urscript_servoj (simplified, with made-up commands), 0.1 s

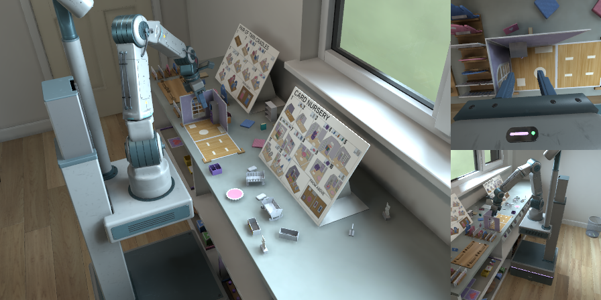R joints -79 13 -32 119 -5 40 52, 373 309 839, 24 0 -97, -1 -100 0, 45. Torso joints 341. Base. Camera -110 -1229 1710, 29 77 -57, 92 -38 -5
servoj([-1.3754, 0.2343, -0.5660, 2.0819, -0.0877, 0.6953, 0.9025])
rq_move(151)
set_torso([0.341])
set_base([0.000, 0.000, 0.0000])

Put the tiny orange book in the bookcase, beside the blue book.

servoj([-1.3620, 0.2239, -0.5683, 2.0642, -0.0881, 0.7190, 0.8842])
set_base([0.000, 0.000, -0.0004])
